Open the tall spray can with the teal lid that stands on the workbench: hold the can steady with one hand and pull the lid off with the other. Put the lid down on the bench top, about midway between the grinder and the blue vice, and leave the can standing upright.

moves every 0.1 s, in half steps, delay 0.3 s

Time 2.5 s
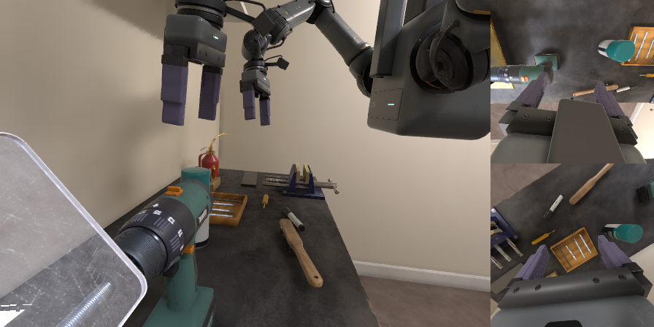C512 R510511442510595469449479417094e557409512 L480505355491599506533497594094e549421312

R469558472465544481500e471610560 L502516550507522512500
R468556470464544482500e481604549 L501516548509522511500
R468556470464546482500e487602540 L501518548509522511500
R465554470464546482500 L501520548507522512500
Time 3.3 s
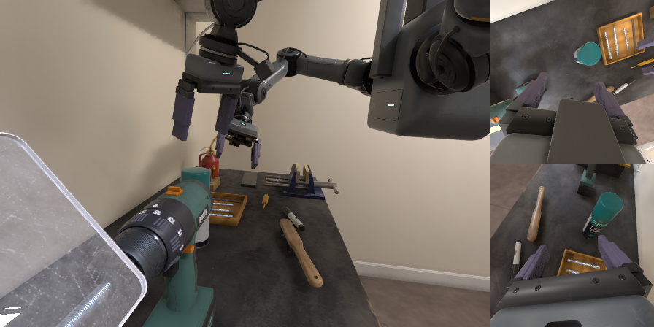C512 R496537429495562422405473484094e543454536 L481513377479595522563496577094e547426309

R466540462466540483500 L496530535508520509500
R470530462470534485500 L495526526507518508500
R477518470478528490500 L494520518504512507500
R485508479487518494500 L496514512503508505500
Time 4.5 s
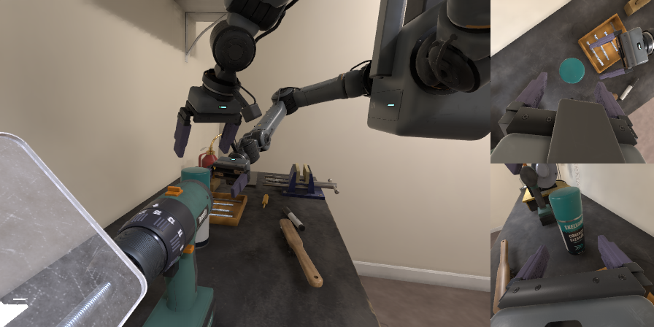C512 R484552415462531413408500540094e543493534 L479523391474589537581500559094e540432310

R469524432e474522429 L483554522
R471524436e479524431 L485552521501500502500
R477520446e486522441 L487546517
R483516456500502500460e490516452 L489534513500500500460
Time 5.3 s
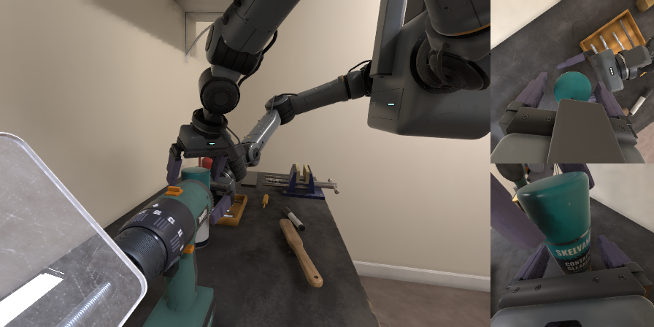C512 R473560393462531413409500540094e535501511 L473541398474589537581500559094e528438320

R500500500500500500460 L500500500501500502460
R500500500500500500460 L500500500501500502490
R500498500500500500490 L500500500500500500490
R500498500500500500490 L500500500500500500490
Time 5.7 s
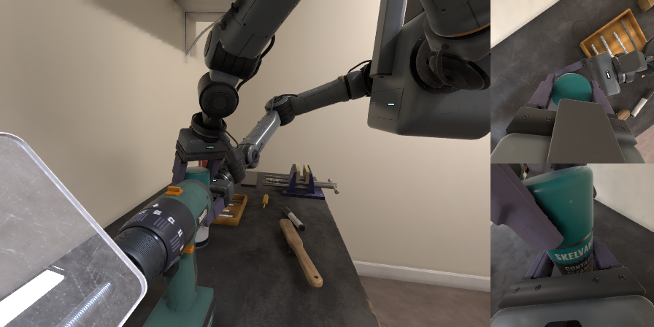C512 R473561391462531413408500540069e535502508 L473543399473589537581500559067e527439321

R500498500500500500490
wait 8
R498498501
hold
hold
L500494500
R500502500 L500488500
L500480500
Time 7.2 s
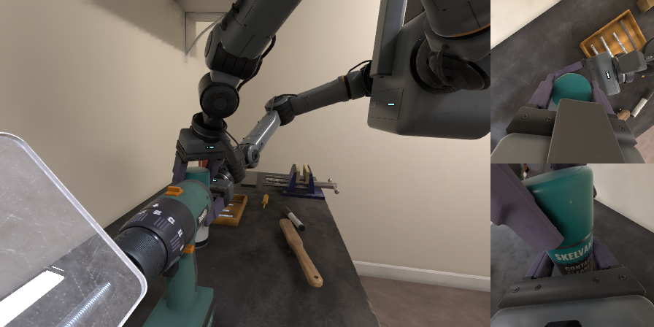C512 R473561391462531413408500540069e535502508 L473542399473589537581500559067e527439321

L500470500
R499504498 L501464497
R499502498 L500460500
L498456501
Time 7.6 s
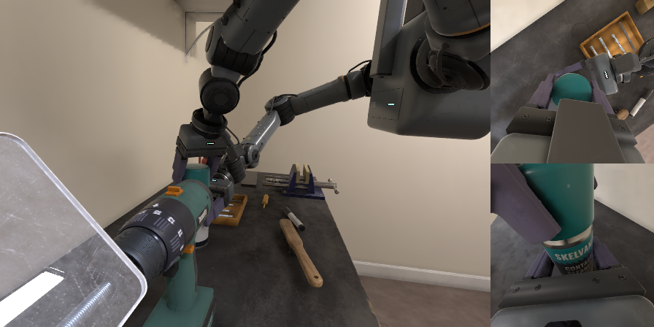C512 R473561391462531413408500540069e535502508 L473539399473589537581500559067e528438320

L500458500
R500500500 L500466500
L500474500
L500486500
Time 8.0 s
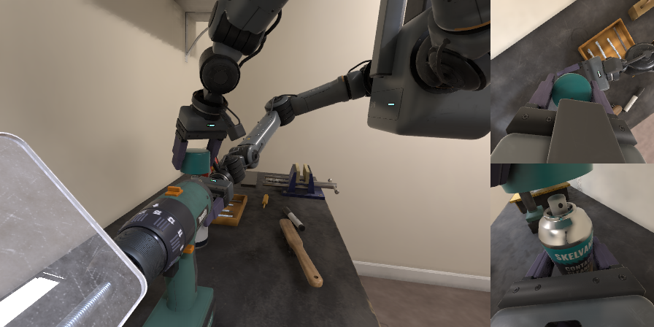C512 R473561391462531413408500540069e535502508 L473530399473589537581500559067e531434319

hold
hold
hold
hold
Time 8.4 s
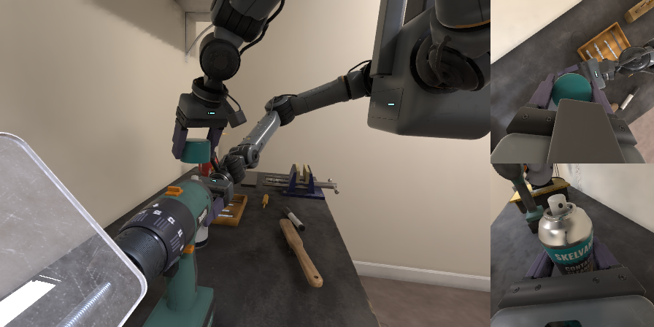C512 R473561391462531413408500540069e535502508 L473526399473589537581500559067e533431319

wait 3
L514498489
L530494477
L553496461e542512446
L570502449e556522431
L575514443e561532431
L574526444e559542434
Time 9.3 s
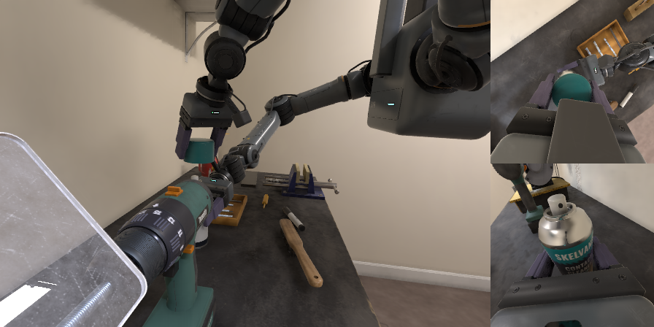C512 R473561391462531413408500540069e535502508 L476525396473589537581500559067e536431315

L568544450e551552441
L562560456e545560450
L549572466e531562463
L537582473e516558476
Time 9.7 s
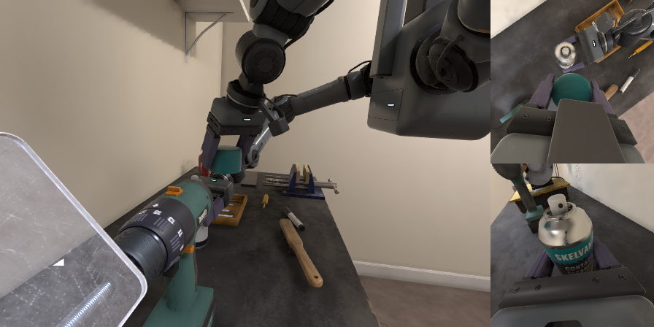C512 R473561391462531413408500540069e535502508 L492528384473589537581500559067e549439300

L527590479
L518594484
L510594489
L506590494e457512521
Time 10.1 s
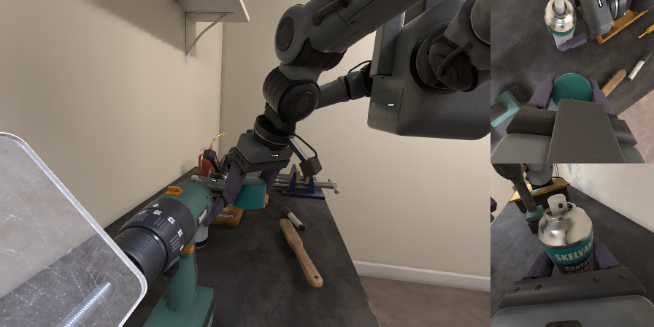C512 R473561391462531413408500540069e535502508 L503544376473589537581500559067e556452291

L503576498e453502526
L502560499500500500500e453502531
L500540500e465500523
L500522500e475496520
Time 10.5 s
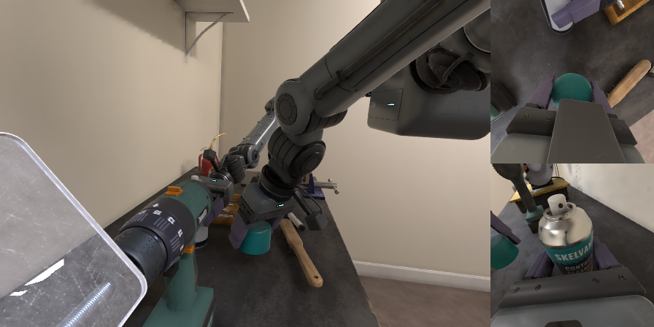C512 R473561391462531413408500540069e535502508 L506564374473589537581500559067e550457293

L499512498
L499508498
hold
hold
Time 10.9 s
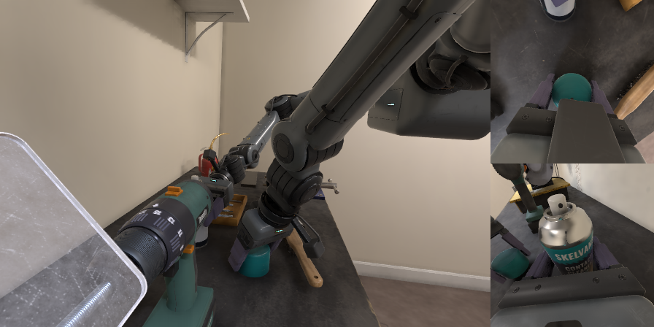C512 R473561391462531413408500540069e535502508 L506574374473589537581500559067e542457299

hold
R500500500500500500525 L500500500500500500527
hold
hold
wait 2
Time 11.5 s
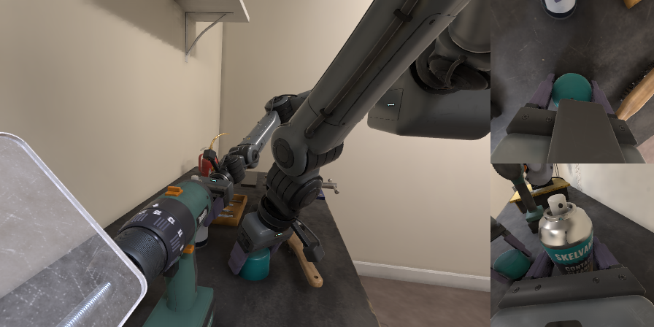C512 R473561391462531413408500540069e535502508 L506575374473589537581500559067e541457299

hold
hold
hold
R504498507 L500492500
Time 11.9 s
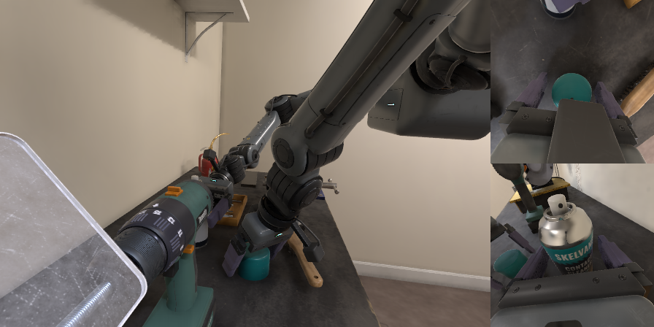C512 R473561391462531413408500540094e535502508 L506575374473589537581500559094e541457299

R509494518 L500478500
R515488537 L501458502
R523480558 L499436503
R530476569 L498422501
R531474570 L500420500
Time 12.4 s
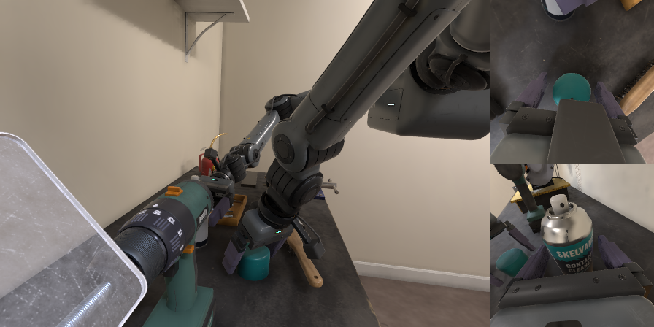C512 R474560393462531413408500540094e535501510 L506573374473589537581500559094e542456298

R532474569 L500420500
R531474570e529468567 L500420500
R526480559e525470553 L500432500
R517486539 L500454500
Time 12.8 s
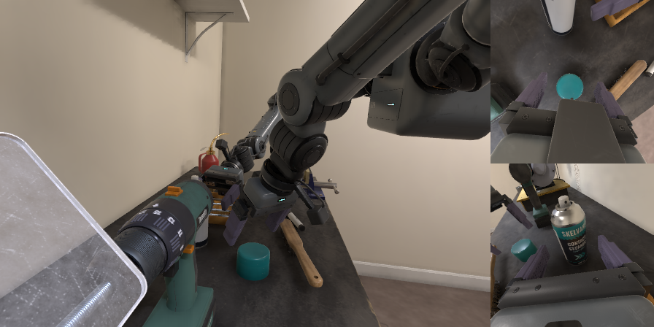C512 R480555407461531413409500541094e539496525 L506557374473589537581500559094e552450294

R510492520 L499474498
hold
hold
hold
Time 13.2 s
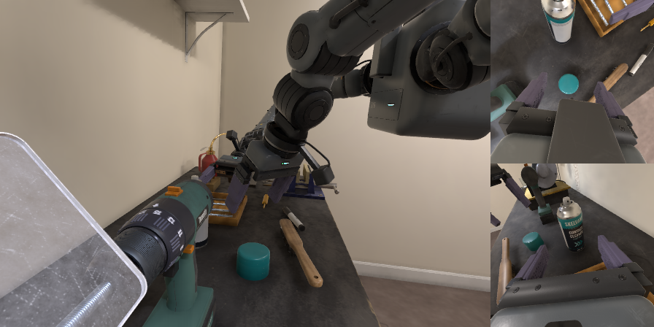C512 R485551420461531413409500540094e545491537 L506543374473589537581500559094e559446291

hold
hold
hold
hold
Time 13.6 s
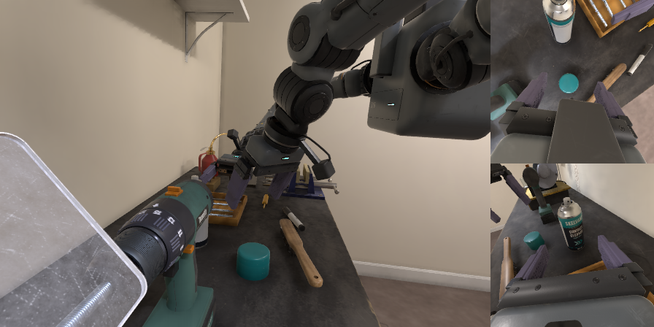C512 R486550420462531413408500540094e545490538 L506541374473589537581500559094e560445291

hold
hold
hold
hold
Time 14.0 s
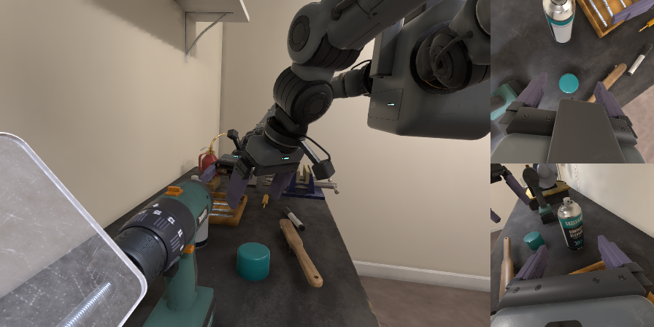C512 R486550420462531413408500540094e545490538 L506541374473589537581500559094e560445291

hold
hold
hold
hold
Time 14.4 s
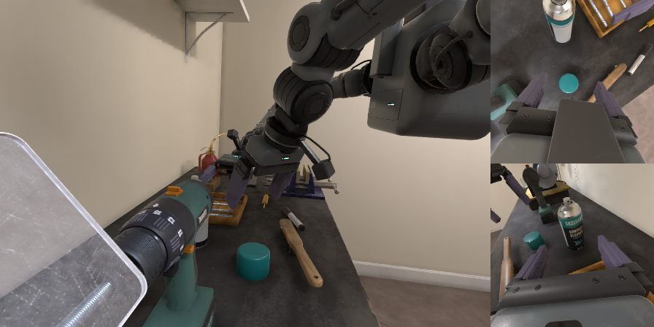C512 R486550420462531413408500540094e545490538 L506541374473589537581500559094e560445291

done
